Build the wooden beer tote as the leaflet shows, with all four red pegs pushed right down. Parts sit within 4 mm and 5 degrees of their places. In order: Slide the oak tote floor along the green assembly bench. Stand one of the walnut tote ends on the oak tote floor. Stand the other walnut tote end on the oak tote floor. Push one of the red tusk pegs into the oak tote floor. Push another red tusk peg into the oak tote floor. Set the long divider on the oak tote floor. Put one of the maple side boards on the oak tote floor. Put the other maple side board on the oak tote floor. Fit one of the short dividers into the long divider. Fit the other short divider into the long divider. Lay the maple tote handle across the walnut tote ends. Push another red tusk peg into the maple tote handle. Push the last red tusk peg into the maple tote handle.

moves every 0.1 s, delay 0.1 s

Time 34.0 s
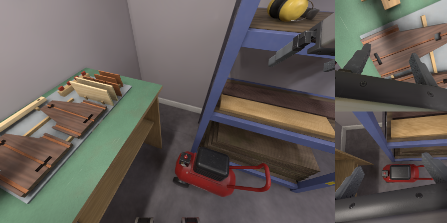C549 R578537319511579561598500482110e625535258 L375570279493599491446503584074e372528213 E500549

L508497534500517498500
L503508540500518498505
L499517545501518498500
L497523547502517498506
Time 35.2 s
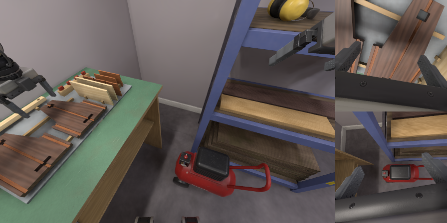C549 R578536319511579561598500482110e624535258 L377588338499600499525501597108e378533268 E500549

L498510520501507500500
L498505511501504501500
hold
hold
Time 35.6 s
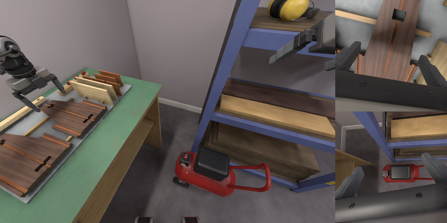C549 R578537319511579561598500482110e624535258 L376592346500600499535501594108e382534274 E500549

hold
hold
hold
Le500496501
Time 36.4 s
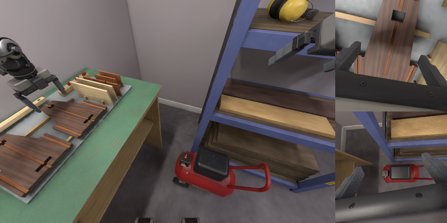C549 R578537319511579560598500482110e624535258 L376593346499600500535500594108e382530274 E500549

hold
hold
hold
R496502501500498500500 L498509500500499499500e501501503
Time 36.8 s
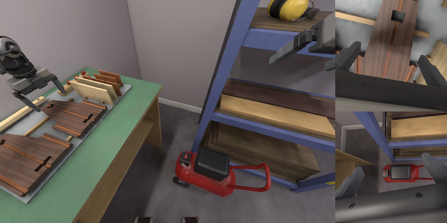C549 R578537319511579561598500482110e625535258 L376592346499600500535500594108e382528275 E500549

R490503502500496500492 L497517501e502503505
R482506503500492500500e499496503 L498520502
R474510504501488500492e499498503 L499520501
R467512505501485500500e496503510 L500524500
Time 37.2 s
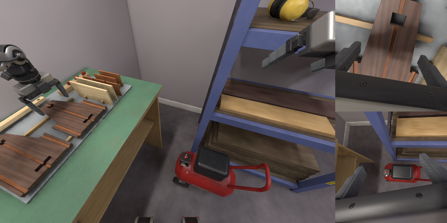C549 R573539320506579561600500491093e624534259 L375599346500600500534500594108e383530276 E500549

R461514505500483500491e492509518 L500527500500500500500
R460514506501482501500 L500524500
R460514506501481501491 L500517500
R460514505501481500500 L500509500
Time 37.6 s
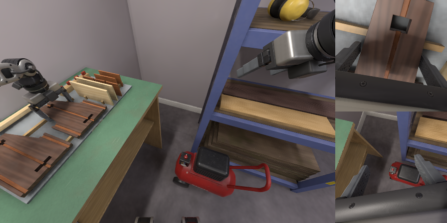C549 R556545322489578562599501517075e621537265 L375610346500600500534500594108e385534278 E500549

R460514505501482500492 L500503500500500500460
R460514505501482500500 L500500500500500500460
R460514505501482501491 L500500500500500500490
R460514505500482501500 L500500500500500500490
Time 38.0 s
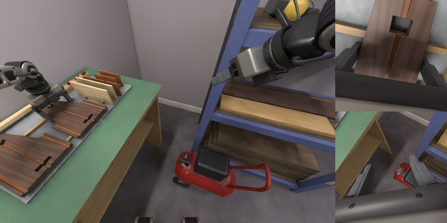C549 R536552325470577556589500546058e613544277 L375611346500600500534500594104e385535278 E500549

R461514504500482500494 L500500500500500500490
R466512504501484500500
R472510503501487501500 L500499500
R480507502501491501500 L500494500501500503500
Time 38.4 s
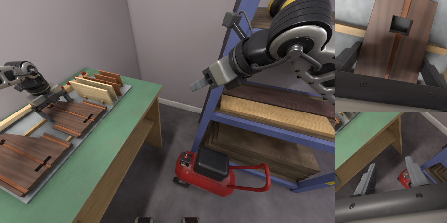C549 R521557327457577548575500566052e605549283 L375611346500600500534500594104e385535278 E500549

R488505501500494500500 L500487500502500507500
R495502500500497500500 L501478499504500511500
R499500500500499500497 L502470499505500514500
L503466499505500515500
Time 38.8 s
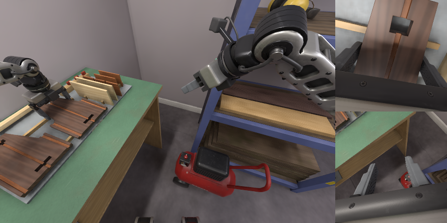C549 R517559327455577545571500571049e603550285 L375603346484599506534500594104e381530273 E500549

L505465499506500516500
L508467497506500517500
L511468496506500517500
L514468495506500516500
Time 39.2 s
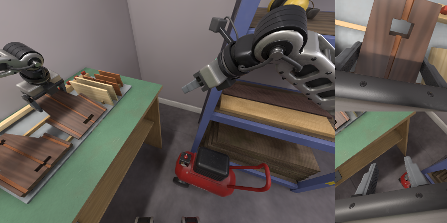C549 R517559327455577545571500571049e603550285 L378590345462592514534500594104e379526270 E500549

L516469494505500515500
L520472493505500514500
L523474492504500513500e506489508
L525477492504500512500
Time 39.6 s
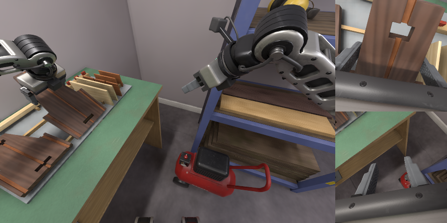C549 R517558327455577545571500571049e603550285 L387576342440577522534500594104e380521271 E500549

L526480491503500510500
L527483491503500508500
L527483491502500507500
L521479493501500506500
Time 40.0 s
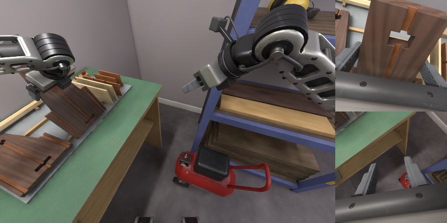C549 R517558327455577545571500571049e603550285 L399568338430567525534500594104e384518276 E500549

L513474495501500503500e507485505
L510476497501502501500e504479499
L511481497501505500500
L516489496500510500500
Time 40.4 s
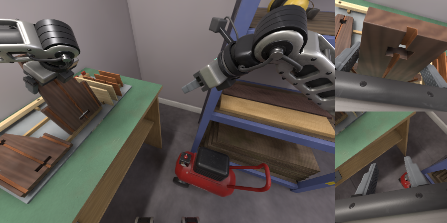C549 R517559327455577545571500571049e603550285 L404558336429565529537499593103e386511277 E500549

L522494494501514500500
L527496493502516500500
L530496493501518501500
L531496492501519501500
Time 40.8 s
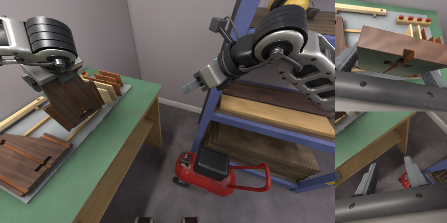C549 R517559327455577545571500571049e603550285 L415556333438564546559499581103e386511276 E500549

L531496492501518500500e501495499
L531496491501518500500e502494500
L532496492501519500500e502495500
L533496495501519500500e503496502
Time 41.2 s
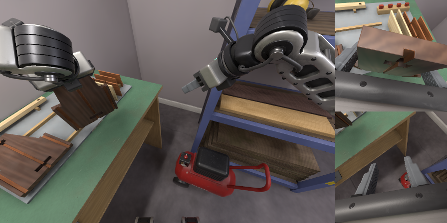C549 R517559327455577545571500571049e603550285 L429555330454563563579497561103e386509275 E500549

L533495498501518501500e506495505
L535494503502518500500e508494507
L537493507502519500500e510494508
L537493507502519500500
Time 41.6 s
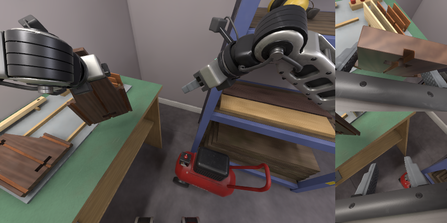C549 R517559327455577545571500571049e603550285 L445553330473561575593497536103e389506278 E500549

L536494506502518500500
L534496505501518500500
L532497504501519501500
L531498502502519501500
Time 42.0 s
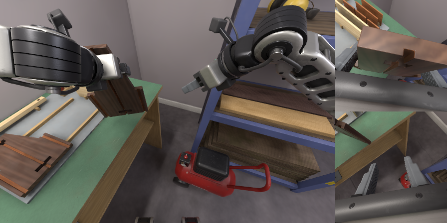C549 R517559327455577545571500571049e603550284 L460551333495559580600497509103e392506281 E500549

L530499501502519500500
L530498504501519500500
L530497508501518500500
L532496512502518500500
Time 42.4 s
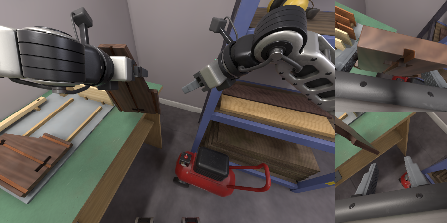C549 R517559327455577545571500571049e603550285 L473550335518558580598497480103e393508283 E500549

L534496515502519500500e508500507
L534496516501519500500e510499508
L534496516501518500500e511499510
L534496515502518500500e513499511
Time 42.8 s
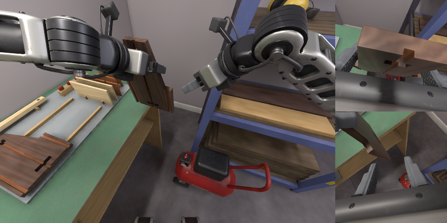C549 R517559327455577545571500571049e603550285 L488549342540556573589498454103e397508287 E500549

L533496514502518500500e514498510
L529496513501517501500
L524496512501514501500
L517497508501510500500
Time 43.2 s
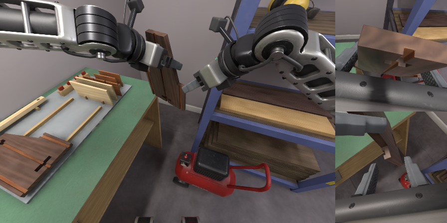C549 R517558327455577545571500571049e603550285 L501547347556555562574500433103e403507291 E500549

L510498504501506499500
L504498502
hold
hold
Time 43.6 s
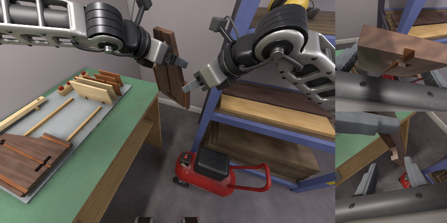C549 R517558327455577545571500571049e603550285 L504547349560554559570500429103e404507292 E500549

hold
hold
hold
R500500499
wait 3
R500503502502500499500
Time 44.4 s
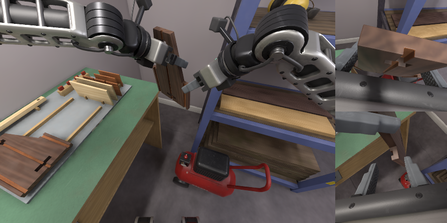C549 R517558327455577545571500571049e603550285 L504547349560554559571500429103e404507292 E500549

R499506505504500497500
R497511510507500494500
R496515514509501492500
R495518514507501493500
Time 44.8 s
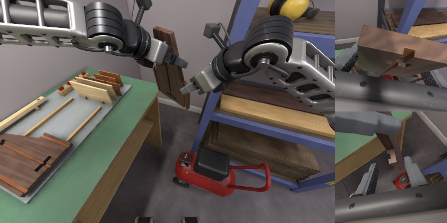C549 R517562330460576551571490570049e602551285 L504547349560554559571500429103e404507292 E500549

R494518513505500495500
R493517513
R493517513
R494513510
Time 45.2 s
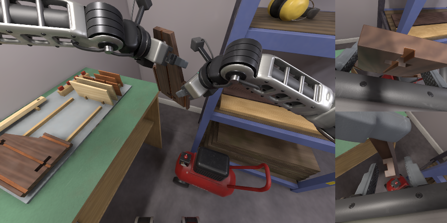C549 R513571337465575556570481569049e598555287 L504547349560554559571500429103e404507292 E500549

R496508506
R498504502
hold
hold
